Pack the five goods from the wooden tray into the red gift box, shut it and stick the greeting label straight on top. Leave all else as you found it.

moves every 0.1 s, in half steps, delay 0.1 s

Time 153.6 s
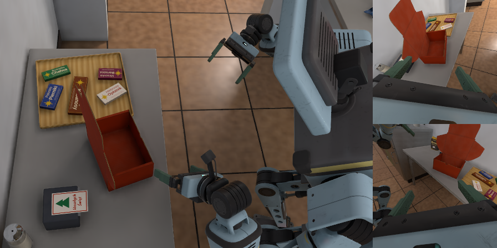C553 R561758489444539427417468546110e654781518 L519745386445556561583542536110e571777314

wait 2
B500498502
B501495504
B501492505
B501490506
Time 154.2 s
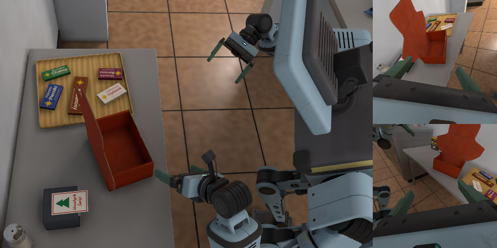C553 R561758490445539426417468546110e653781519 L519745387444556561583542537110e572777314

B501488508
B501485510
B502483512
B502481514
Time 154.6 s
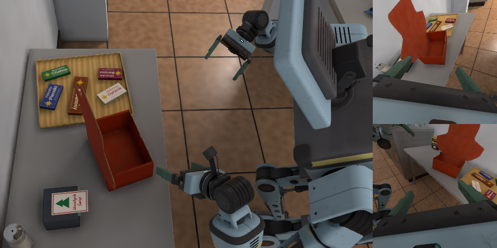C553 R559758493447539425416468543110e651781524 L520745389443556559582542539110e574777318

B503479515
B503477516
B503475517
B503473519
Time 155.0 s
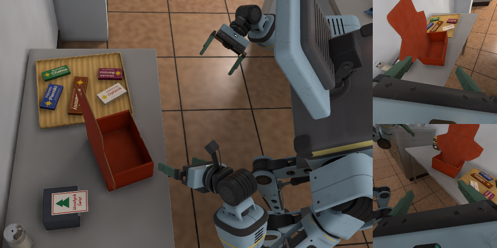C553 R555758498450539422414468539110e646781533 L521745392440556557580542543110e579777323

B503471520
B503470521
B504468522
B504467523
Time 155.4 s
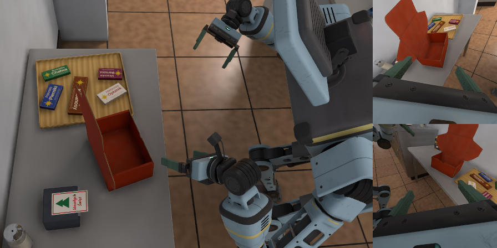C553 R549758505455539419411468534110e638781546 L522745397436556553577542548110e584777332

B504465524
B504464525
B505463526
B505463526
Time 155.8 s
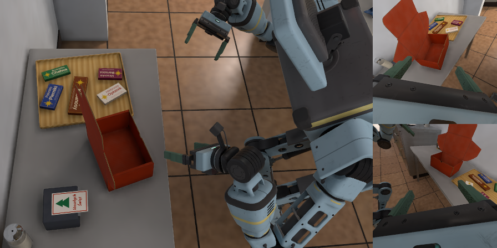C553 R542758513461539416409468527110e628781560 L524745403433556548573542553110e590777343

B505462526
B505461527
B505461528
B504461528
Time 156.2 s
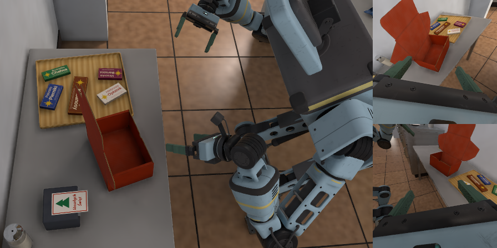C553 R534758521469539413407468520110e615781574 L524745410429556542569542559110e595777355

B504460527
B505460527
B505461527
B505461527
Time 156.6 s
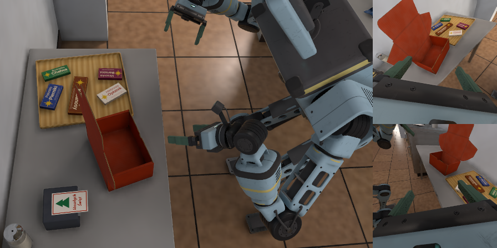C553 R525758528476539411406468512110e601781588 L524745417426556536563542565110e600777368

B505461527
B505462527
B505463526
B504464525
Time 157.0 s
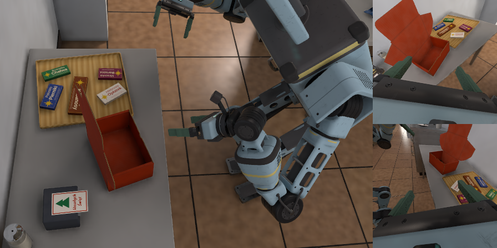C553 R515758534483539409405468504110e586781601 L524745424423556530558542570110e603777381

B504465524
B504466524
B504467523
B504469522
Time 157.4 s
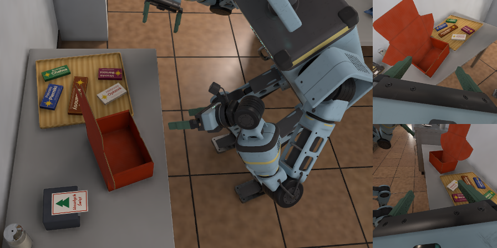C553 R506758539490539408405468497110e572781611 L523745429421556524552542574110e605777393

B504471521
B503472519
B503474518
B503476517
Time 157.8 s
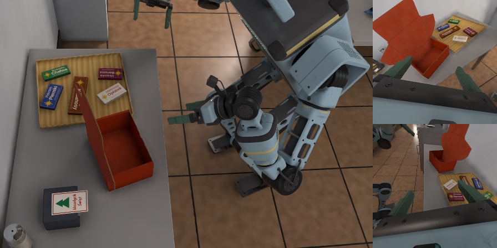C553 R498758543496539408406468491110e559781619 L522745434420556519548542577110e606777403

B502478516
B502480514
B502482512
B502484511
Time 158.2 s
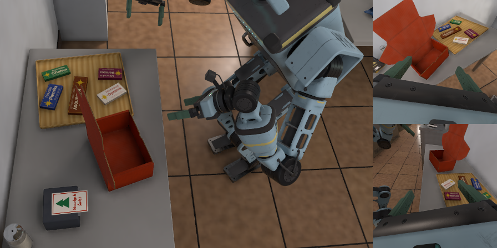C553 R492758545500538408406468486110e549781624 L521745438419556515544542579110e607777411

B501486509
B501489508
B501491506
B501494504
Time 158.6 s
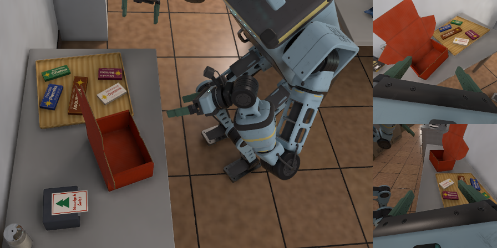C553 R488758546503538408407468484110e542781627 L520745440418556513542542580110e607777416

B500496503
hold
hold
hold
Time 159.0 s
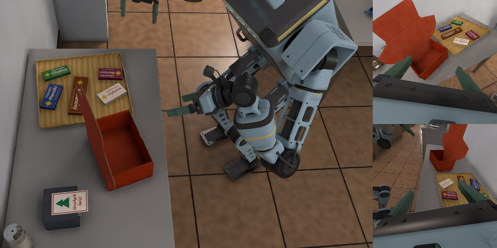C553 R487758547504538408407468483110e540781628 L520745441418556512541542581110e607777418

hold
hold
hold
R500510500e501494521 L500510500e510498484
R500526500e501492539 L500526500e520502468
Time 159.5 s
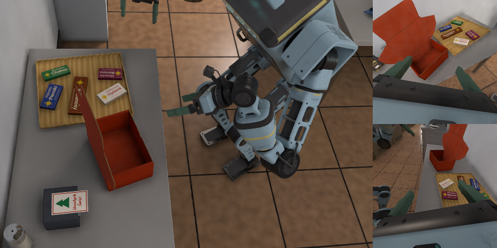C553 R487758547503538408407468483110e541781628 L520745441418556512541542581110e607777418

R500540500e501500541 L500542500e521512464
R498550500500500498500e502508535 L498552500e519522470
R498554500e504514528 L498554498500500500500e518528475
R500546500e501518521 L500546500e508530481
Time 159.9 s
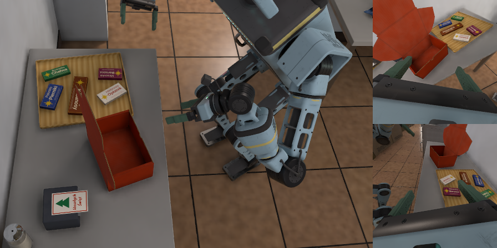C553 R487768547504539408406469483110e541780636 L520756440419557512541542581110e611779411

R500540500e500522516 L500540500e502532482
R500540500e499524514 L500540500e498532481
R500540500e499524514 L500540500e498532481
R500536500500500502500e498520516 L500536500e496530481
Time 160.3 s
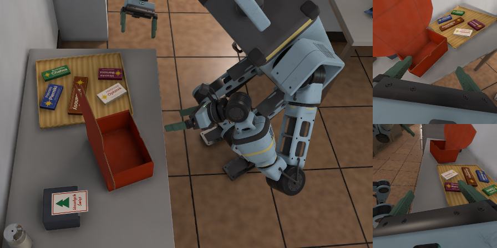C553 R487777547504539408406469483110e541785640 L520765440419557512541542581110e613786407

R500526500e495518515 L500524500e495514470
Re493506515 L500510500e497496469
Le502490482
hold
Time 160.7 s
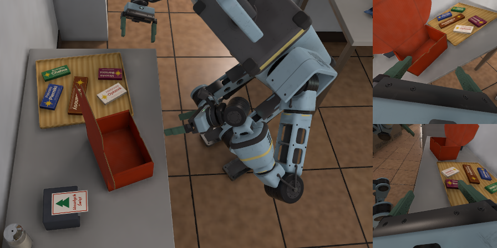C553 R487782547504539408407468483110e540789643 L520769440418557512541542581110e611790401

R502502500
hold
R498502500500500502460
R485502493500504510460
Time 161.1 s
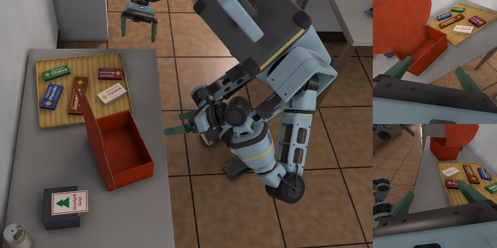C553 R487782547504539408407468483109e540788644 L520769440418557512541542581110e612789401

R467502484503510521462
R450500474505514534500
R438496467504516544500
R436488467503516552500
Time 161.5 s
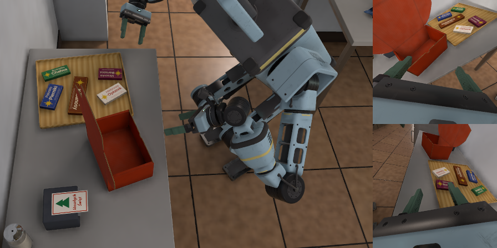C553 R479782542489540409414451489064e537788643 L520769440418557512541542581110e612789401

R439480470500514555500
R445470471497512557500
R453462471497510557500
R461456473497506557500
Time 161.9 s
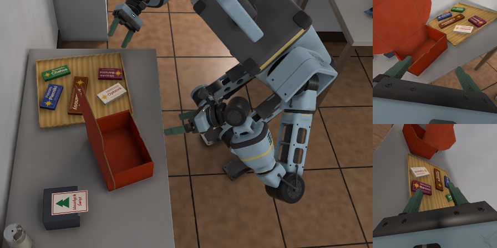C553 R466776535465529411440420497064e531790640 L520769440419557512541542581110e612789401

R469454474495504556500
R477452476495502556500
R483448478495500556500
R488448479495500556500
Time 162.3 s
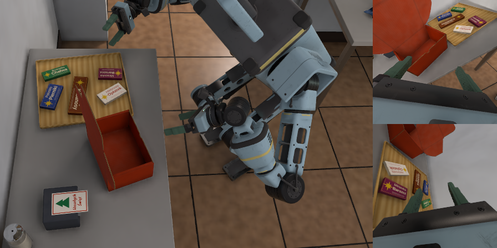C553 R460766530455509411480402500064e527793635 L520769440418557512541542581110e612789401

R494452480493498556500
R500454482495498556500
R504456484496498554500
R505458485498496555500
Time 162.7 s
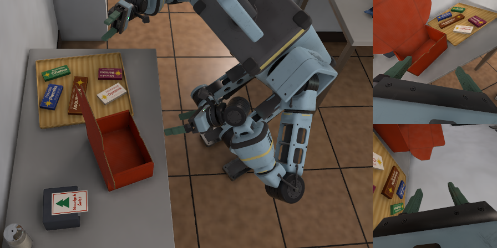C553 R459755525457486411523403504064e522791634 L520769440418557512541542581110e612789401

R505462485497496557500e439380544
R509466486497496557500e445396524
R513470489497496557500e458432505
R512474491497498557500e468460495
